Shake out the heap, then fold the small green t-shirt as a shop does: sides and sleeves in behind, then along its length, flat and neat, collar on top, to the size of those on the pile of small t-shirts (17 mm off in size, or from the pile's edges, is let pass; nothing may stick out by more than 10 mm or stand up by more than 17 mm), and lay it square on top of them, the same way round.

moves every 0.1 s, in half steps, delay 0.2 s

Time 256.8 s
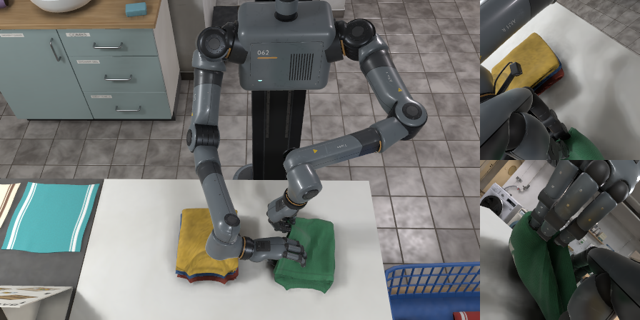C553 R526810396553585493585447502075t517500623i528591625m506591625r483591621e462774480 L526794419536593500593464499000t514461623i524449625m506447625r487452621e606737464

hold
Rt500501500
R504500500
R506500501 L500500500
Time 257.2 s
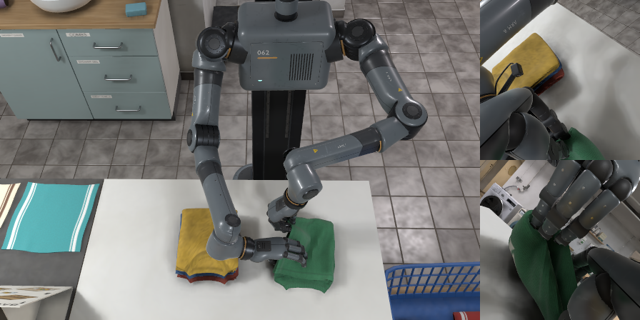C553 R526810396553585493585447502072t517503623i528591625m506591625r483591621e462774480 L526794419536593500593464499000t514461623i524449625m506447625r487452621e606737464

R511502501
R516502500
R518502500
R517502498
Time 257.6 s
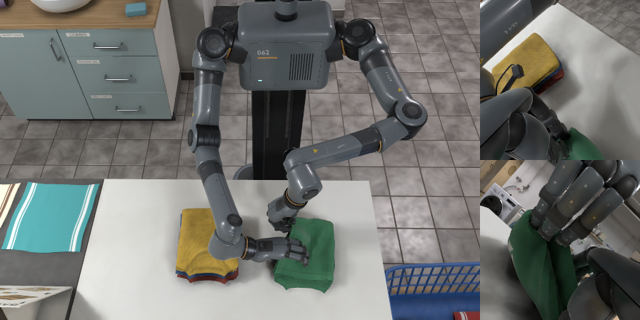C553 R528810396553585493585447502072t517503624i528591625m506591625r483591621e463774480 L526794419536593500593464499000t514461623i524449625m506447625r487452621e606737464

R515502497t500499500e500492491
R516502495e497488489
R513502493e500490491
R512502495 Le501492498
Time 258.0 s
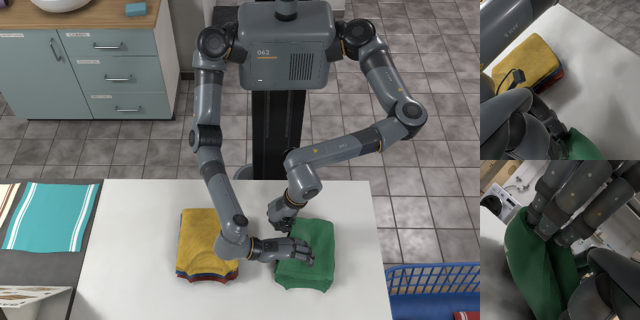C553 R531810395552585493585448502072t517503624i528591625m506591625r483591621e464773479 L526794419536593500593464499000t514461623i524449625m506447625r487452621e606737464

Rt500499500
R504502497
hold
hold
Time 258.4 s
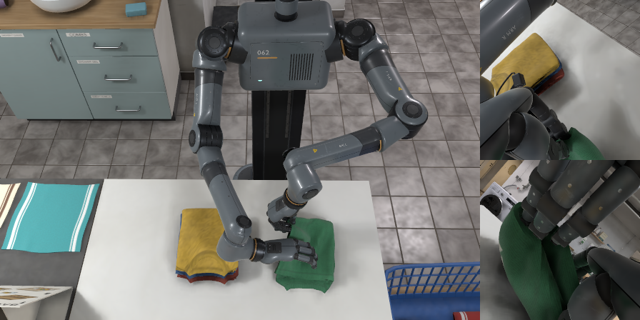C553 R533810394552585493585448502072t517502624i528591625m506591625r483591621e465771478 L526794419536593500593464499000t514461623i524449625m506447625r487452621e606736464

Rt499499500
Rt499500500i500498500m500499500r500498500
R500502500t499504500i499494500m500495500r501494500
hold
R498502499t500504500i499494500m500495500r500495500
R496500500t500504500i499494500m500495500r500495500
R496498500t500504500m500495500r500495500
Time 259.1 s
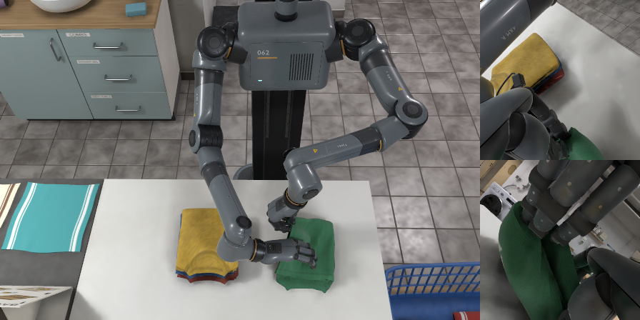C553 R533810394552585493585448502065t516505624i527586625m506588625r484587621e465771477 L526794419536593500593464499000t514461623i524449625m506447625r487452621e606736464

R496498500t500504500i500495500m500495500r500495500
Rt500504500i500495500m500495500r500495500
R496498498t500504500i500495500m500495500r500495500
R496498500t500504500i500495500m500495500r500495500
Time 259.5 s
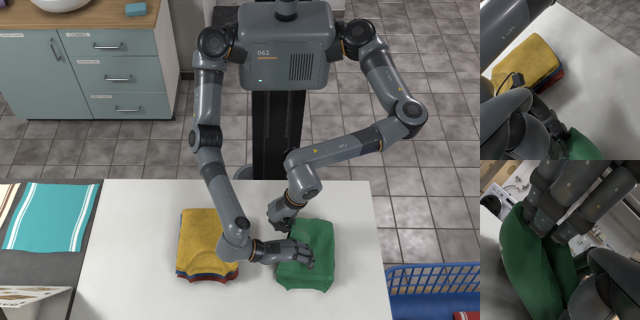C553 R532810394553585493585447502055t517509624i527580625m506582625r484581621e465771477 L526794419536593500593464499000t514461623i524449625m506447625r487452621e606736464

R496498500t500504500i500495500m500495500r500495500
R496500500t500504500i500495500m500495500r500495500
R496500500t500505500i500496500m500495500r500495500
R496500500t500505500i500496500m500495500r500495500
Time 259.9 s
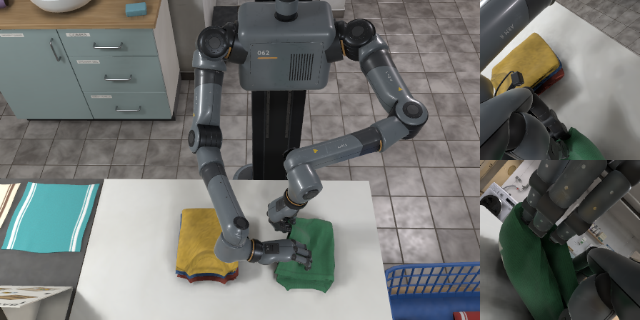C553 R532810394553585493585447502045t517514624i526574625m506576625r485575621e464771477 L526794419536593500593464499000t514461623i524449625m506447625r487452621e606736464

R496498500t500505500i500496500m500495500r500496500
R496498498t500505500i500496500m500495500r500496500
R496500500t500505500i500495500m500495500r500496500
R496500500t500505500i500496500m500494500r500496500
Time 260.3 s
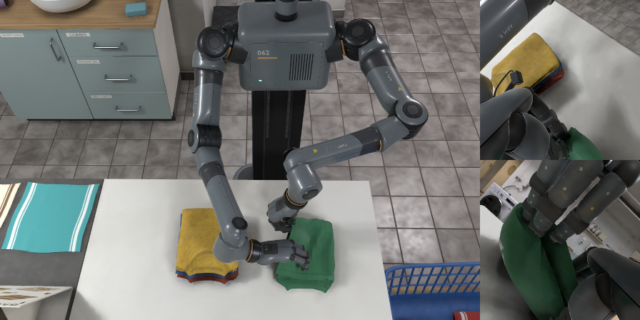C553 R531810393553585493585447502034t517519624i526569625m506570625r485569621e464771477 L526794419536593500593464499000t514461623i524449625m506447625r487452621e606736464

R494498499t500506500i500495500m500494500r500496500
R495498497t500506500i500495500m500494500r500496500
R496498498t500506500i500495500m500494500r500496500
R496500500t500506500i500495500m500494500r500496500
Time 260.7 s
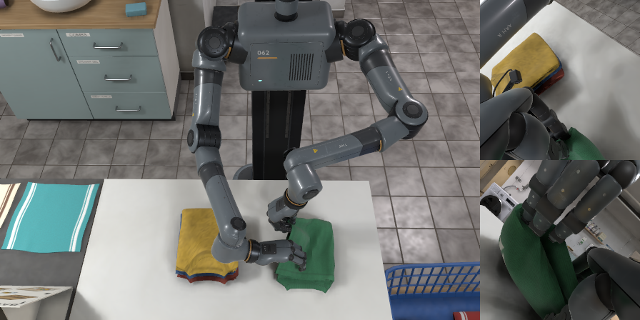C553 R530810393553585493585447502023t517524624i525564625m506563625r486565621e463771477 L526794419536593500593464499000t514461623i524449625m506447625r487452621e606736464

R496498500t500506500i500495500m500494500r500496500
R496498500t500506500i500495500m500494500r500496500
R494498499t500506500i499494500m500494500r500495500
Rt500507499i499494499m500493499r500495500
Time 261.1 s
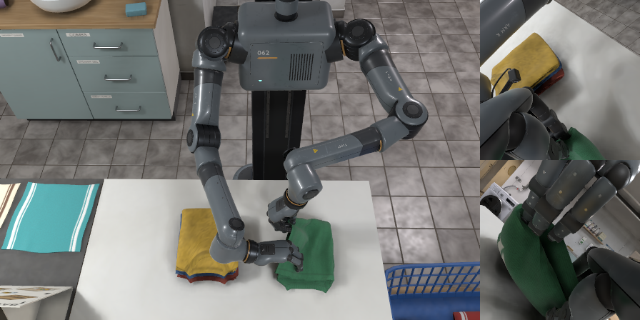C553 R529809393553585493585447502010t517531624i524558625m506556625r486560621e463770477 L526794419536593500593464499000t514461623i524449625m506447625r487452621e606736464

R496500500t500509499i499493499m500493499r500495500
Rt501504499i499492499r500495500
R498500499t501508498i499494499m500495498r501494500
Rt503524492i499487495m500490495r500495500
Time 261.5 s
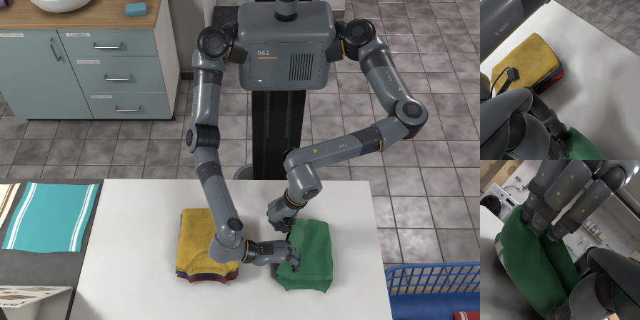C553 R528809393553585493585447502005t516532625i524555626m506552627r487554621e463770477 L526794419536593500593464499000t514461623i524449625m506447625r487452621e606736464

Rt505539484i498481491m500487493
Rt507546477i498477488m500484491r500498500
Rm500484491
hold
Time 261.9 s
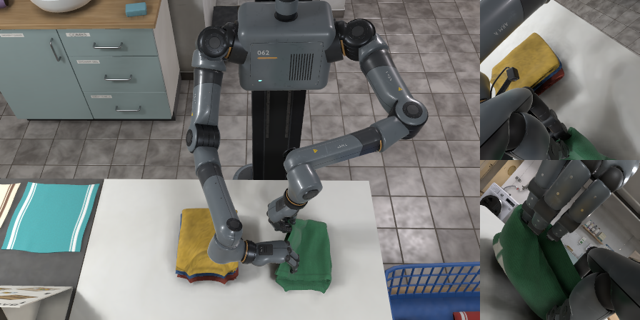C553 R527809393553585493585447502003t516532625i524551625m506552627r487549621e463770477 L526794419536593500593464499000t514461623i524449625m506447625r487452621e606736464

Rt507544478
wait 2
R502496501499500502500
R507492499500500504500 L504498500499500502500
R510490498499500506500 L506496501500500504500
R514488499498500508500 L508496502499500506500
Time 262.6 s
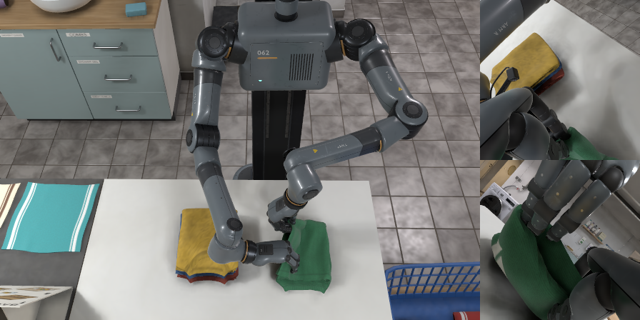C553 R528809393552585493585448502003t515533625i524551625m506552627r487549622e463770477 L526794419536593500593464499000t514461623i524449625m506447625r487452621e606736464

R515484497497500510500 L509494500501500507500
R514480496497502510500 L509492500501500507500
R513478498497502510500 L509488500500500509500
R513476498498502512500 L508486502500500509500
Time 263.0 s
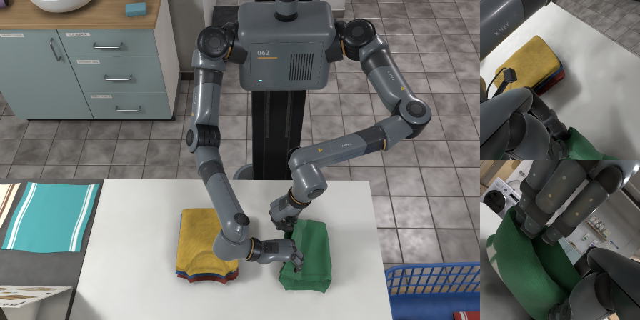C553 R530806392547588492588453503003t515533625i524551625m506552627r487549622e463770476 L527793419532595500595468499000t514461623i524449625m506447625r487452621e609736465

R513470498497502514500 L507482504502500510500
R512468499496500516500 L506480501501500512500
R504464500496500516500 L504476502501500512500
R500458500496502516500 L503472504502500510500
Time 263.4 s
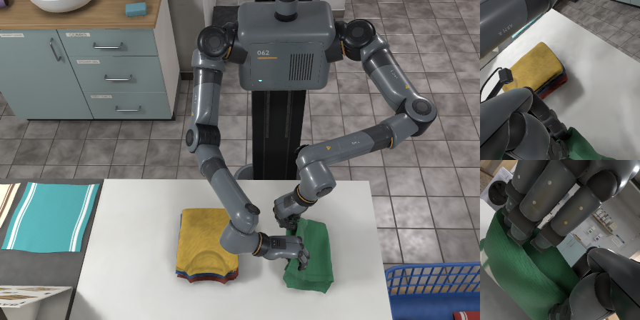C553 R533801391539591490592461502003t515533625i524551625m506552627r487549622e463768475 L529790419525597500597475499000t514461623i524449625m506447625r487452621e613736467

R497454501497502514500 L499464502500500509500
R495452502499502515500 L498458504499500511500
R493450501498502517500 L498454504501500512500
R490450502498502517500 L498454504502500510500
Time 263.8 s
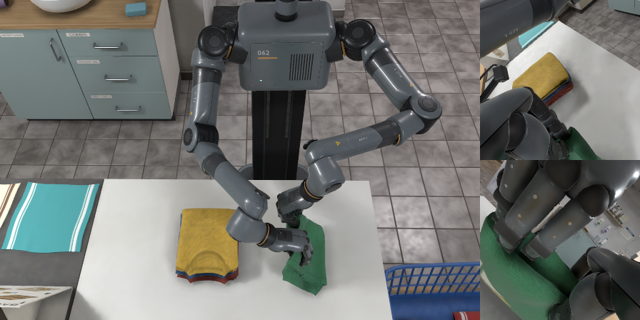C553 R533792391528595487596472503003t515533625i524551625m506552627r487549622e461766474 L529784420517598500598483499000t514461623i524449625m506447625r487452621e616735469

R487452502497502514500 L496456503500500509500
R486456501498502512500 L494458503500500509500
R481460501499502511500 L486460504501500507500
R476462503500502509500 L481464506502500505500
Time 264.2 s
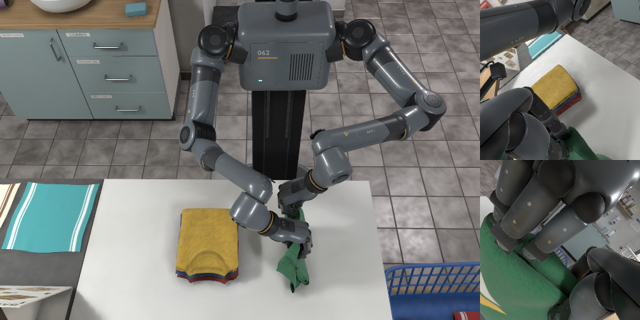C553 R530782391517597485599483501003t515533625i524551625m506552627r487549622e459761471 L529774420509600500600491499000t514461623i524449625m506447625r487452621e619733470

R469466504501500507500 L475466505502500505500
R465466506499500506500 L468468505500500504500
R460468506499502506500 L460468506500500504500e482486488
R458472507499502506500 L458470507500500504500e478484486
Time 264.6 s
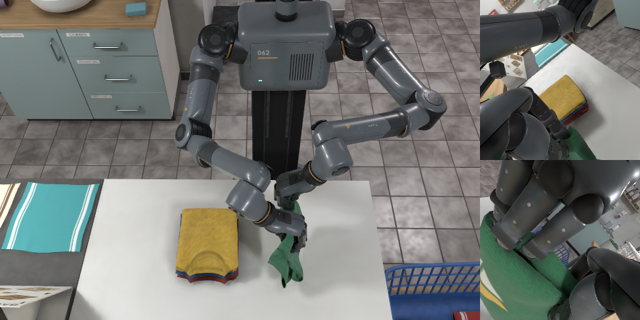C553 R525774392510598484600490500003t515533625i524551625m506552627r487549622e456758469 L525766421505600501600495499000t514461623i524449625m506447625r487452621e618732469

R456476506499500506500 L458476507500500504500
R456480506501500507500 L460482506500500504500
R458482507501500507500 L459484505
R459486505 L460486506
